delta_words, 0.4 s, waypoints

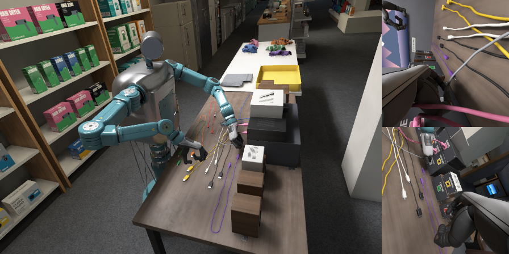R -58 665 766, 4 96 -28, 99 0 14, 18, tips 17 24 106, 17 70 108, 6 43 74. L 199 789 1018, 58 79 -22, 36 0 93, 2, tips 18 -34 106, 19 -57 108, 7 -46 62. Base. Camera 830, -6 52 85, 99 12 0

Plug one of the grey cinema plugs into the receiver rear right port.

R right 0 close 1t500500500i500499500m500500500 L right 11 up 1 near 5 tipaway 0 close 2t502486492i503514490m500500500 B500500500
